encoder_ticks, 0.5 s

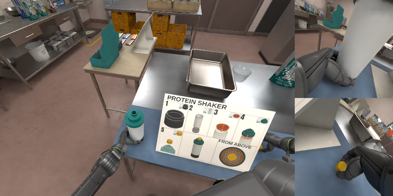R joints 133 137 -134 76 97 -50 -62, 203 -637 20, 0 0 -100, 100 0 0, 29, tips 13 17 105, 18 59 105, 3 58 106, -10 53 102, -23 55 92. L joints 10 19 -53 95 -12 -23 105, 446 -72 34, 15 -85 -50, -99 -17 0, 65, tips 13 0 104, 18 -78 105, 4 -79 105, -10 -76 102, -23 -76 91. Torso joints 792. Base. Camera 126 -27 662, 65 -22 -73, -32 -95 0
3558,3603,522,2909,3147,1480,1347,29,13,17,105,18,59,105,3,58,106,-10,53,102,-23,55,92,2158,2266,1443,3130,1915,1791,3243,65,13,0,104,18,-78,105,4,-79,105,-10,-76,102,-23,-76,91,792,0,0,2048

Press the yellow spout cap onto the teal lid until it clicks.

3527,3602,564,2952,3134,1458,1387,11,14,31,101,17,50,104,3,55,104,-10,52,102,-23,54,92,2157,2263,1444,3124,1912,1793,3243,50,11,-37,99,18,-59,105,4,-68,105,-9,-72,103,-23,-76,91,792,0,0,2048
